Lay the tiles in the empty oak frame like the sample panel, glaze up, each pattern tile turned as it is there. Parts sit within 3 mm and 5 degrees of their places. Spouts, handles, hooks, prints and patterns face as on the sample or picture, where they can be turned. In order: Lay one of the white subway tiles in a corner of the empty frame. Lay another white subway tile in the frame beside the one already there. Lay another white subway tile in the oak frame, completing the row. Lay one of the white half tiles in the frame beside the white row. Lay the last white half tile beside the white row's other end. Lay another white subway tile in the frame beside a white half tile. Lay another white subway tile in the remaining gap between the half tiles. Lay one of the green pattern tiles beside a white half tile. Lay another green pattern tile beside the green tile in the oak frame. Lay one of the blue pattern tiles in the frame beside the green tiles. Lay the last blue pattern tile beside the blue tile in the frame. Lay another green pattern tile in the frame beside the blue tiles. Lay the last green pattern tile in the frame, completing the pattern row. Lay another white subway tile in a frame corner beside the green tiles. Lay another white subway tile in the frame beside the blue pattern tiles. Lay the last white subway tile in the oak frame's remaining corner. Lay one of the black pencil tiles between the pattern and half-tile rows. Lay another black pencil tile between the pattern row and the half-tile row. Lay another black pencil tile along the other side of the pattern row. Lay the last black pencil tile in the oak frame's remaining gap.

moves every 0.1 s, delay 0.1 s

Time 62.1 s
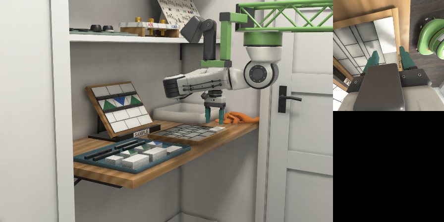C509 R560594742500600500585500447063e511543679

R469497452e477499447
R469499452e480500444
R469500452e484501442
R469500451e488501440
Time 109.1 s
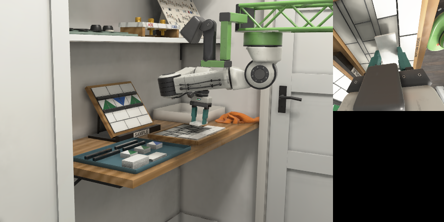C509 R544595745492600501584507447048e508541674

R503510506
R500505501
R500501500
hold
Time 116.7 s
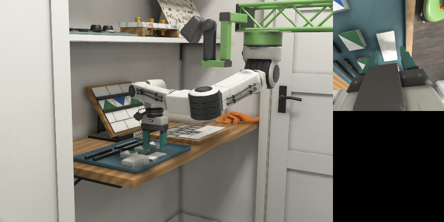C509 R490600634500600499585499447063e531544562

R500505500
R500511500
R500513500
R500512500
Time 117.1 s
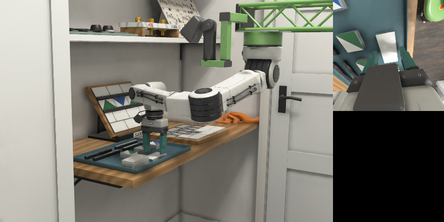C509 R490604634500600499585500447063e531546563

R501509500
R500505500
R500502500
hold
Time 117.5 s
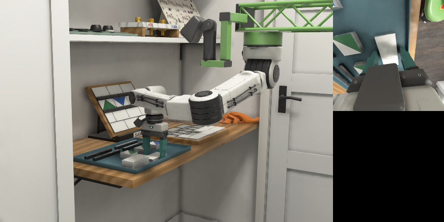C509 R490606634500600499585499447063e531548563

hold
R500499500501500500460
R500499500501500500460
R500500500500500500460
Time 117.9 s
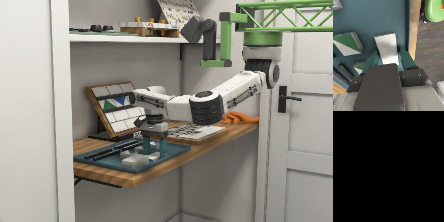C509 R490606634500600500585500447063e532548563

hold
R500500500500500500460
R500499500500500500490
R500498500500500500490
R500494500500500501490
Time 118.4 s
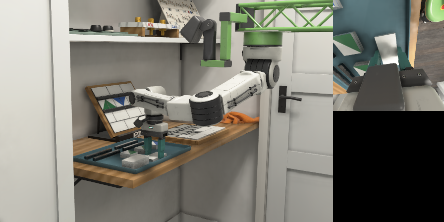C509 R490606634500600500585500447048e532548563

R501487502
R504476508
R508469517e486483507
R514472531500500501500e479485515
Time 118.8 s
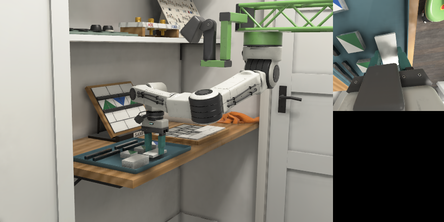C509 R491601635499600500585501447048e531546563

R519481542e473492525
R521490548500500501500e471500531
R522496550e470502536
R523499551501500501500e471503539
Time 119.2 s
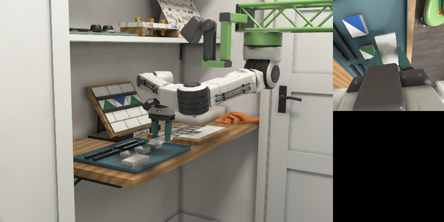C509 R498593651498600500585502447048e520542572

R523500550501500502500e472502543
R522499550
R522499550500500501500
R522500550500500501500
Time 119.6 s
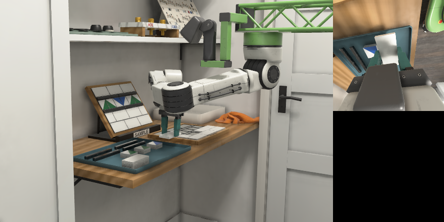C509 R507593672496600500585504447048e509543589

R522500550
R522499550501500502500
R522499550e488497557
R522499550
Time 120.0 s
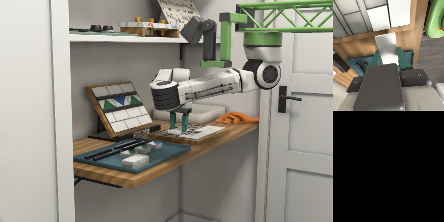C509 R516593693494600500585505447048e501544613

R522500550500501501500
R522501548500501502500
R521503546501500502500
R517507538
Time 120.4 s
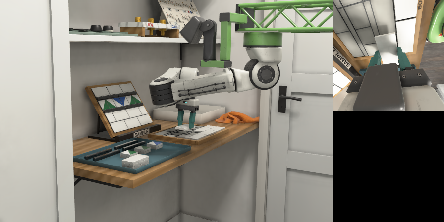C509 R525593713492600500584507447048e499543637

R513510529e505502529
R507511515
R503509506
R500505501
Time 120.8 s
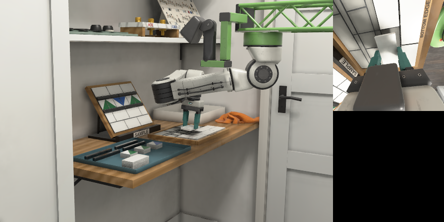C509 R531597726491600501584508447048e501544651

R500501500
hold
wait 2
R500505499
R500510499
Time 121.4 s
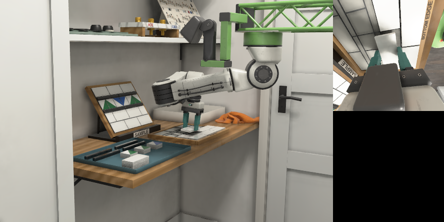C509 R531598726491600501584508447048e501546651

R500510500
R500506501
R501503502
R502501502
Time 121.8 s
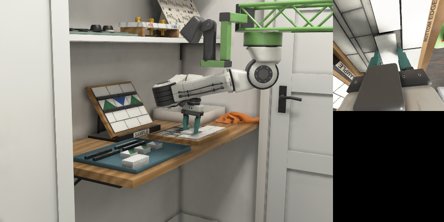C509 R531602726491600501584508447048e501548650

R502501502501500500500
R501501501502500499500
R501502500503500499500
R500502500503500499500
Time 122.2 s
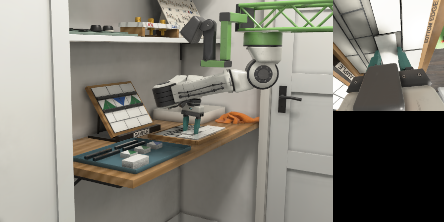C509 R531602726492600502584508447048e501548650

R500501500
hold
R500500500500500500500
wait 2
R501500500500500500510
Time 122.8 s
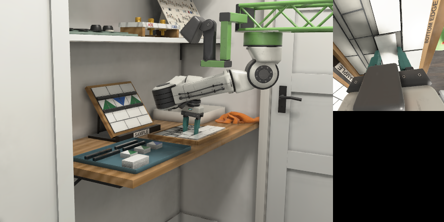C509 R531603726493600504584508447048e501549648

R501500500500500500506
hold
hold
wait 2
R500499500498500497500
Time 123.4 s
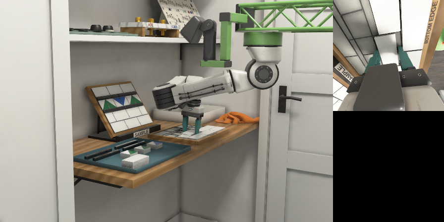C509 R531603726493600504584508447054e501549648

R499497499495500493500
R500496499494500490500
R502496499493500489500
R504498498494500491500
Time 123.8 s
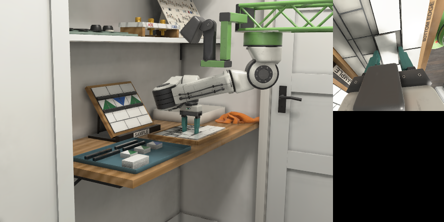C509 R531602726501600499585498447054e502550649

R505500497497500495500
R506501496
R506500496
R504500497
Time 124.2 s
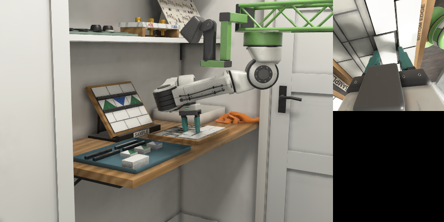C509 R533602725510599494584488447054e502552650

R502501498
hold
R499499501501500501500
R498496501502500503500
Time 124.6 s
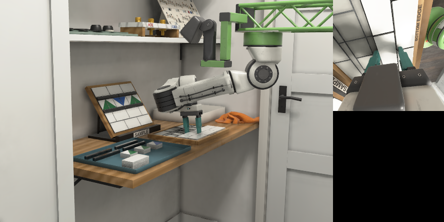C509 R534602724510599494584488447054e502552650

R498493501503500505500
R499493501502500504500
R500495500501500502500
R500498500
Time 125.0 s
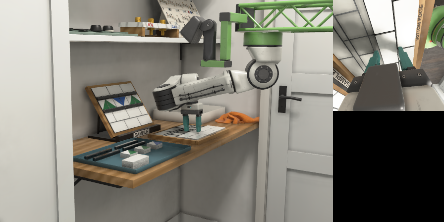C509 R533600725505600497585494447054e502550650

hold
hold
R500494500e498493501
R499488498500499500509
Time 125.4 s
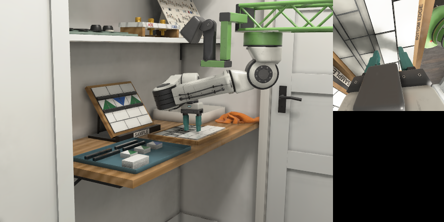C509 R533600725504600497585495447054e502550650

R493485491500494500500
R485485482500488500500
R480489475500484501500
R478493472500482501500e494490464
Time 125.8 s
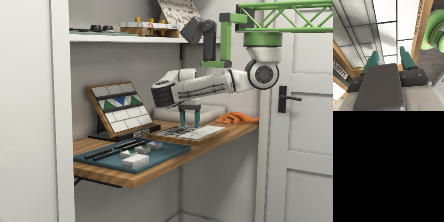C509 R529594720504600498590495457063e500547645

R478497471500482501500e495485464
R477498471500481500500e497488463
R477500472500481500500
R476500472500481501500
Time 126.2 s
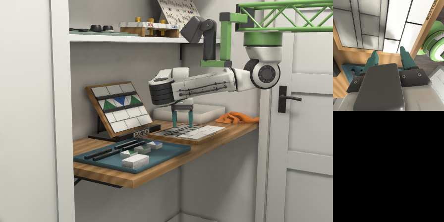C509 R520593708504600499598496482063e498543631

R477500472500482501500
R477499471500482501500
R477499471500481500500e506499467
R477500471500481500500
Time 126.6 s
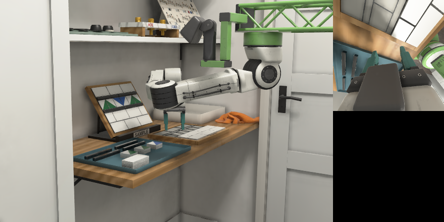C509 R510593696503600500600497509063e500544616

R477500472500481501500
R477500472499481501500
R477499471499481501500
R477500471500481501500
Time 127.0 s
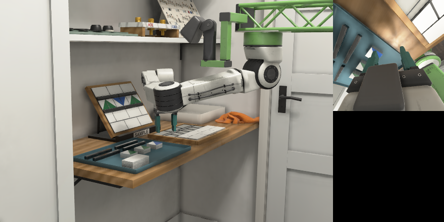C509 R499593683502600501592498539063e504544601

R477500471500482501500e510498475
R477500472499482500500e509497477
R477500471499481500500e509498480
R477500471500481500500e510499480
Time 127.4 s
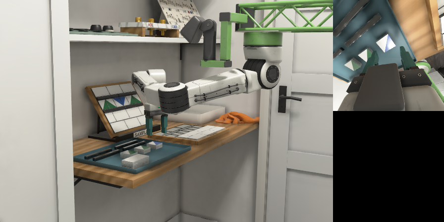C509 R491593672501600501581499559063e507544593

R477501471500481501500
R478502472499482501500
R479506474499483501500
R482508478499485500500
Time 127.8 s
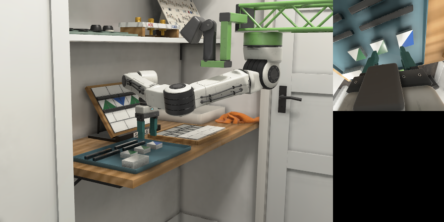C509 R481594660500600500562500578063e511544585

R489510486500490500500
R496509495
hold
R500502500
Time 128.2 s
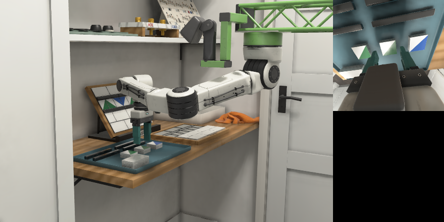C509 R477597656500600500552500585063e514547582

hold
hold
hold
R501505500
R501510501500501500500
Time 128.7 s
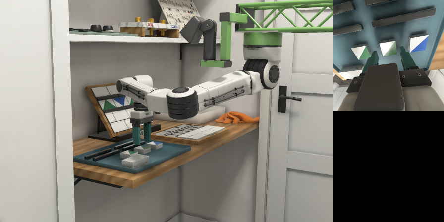C509 R477598656500600500552500585063e514547582

R500513501
R500512500
R500509499
R500505500
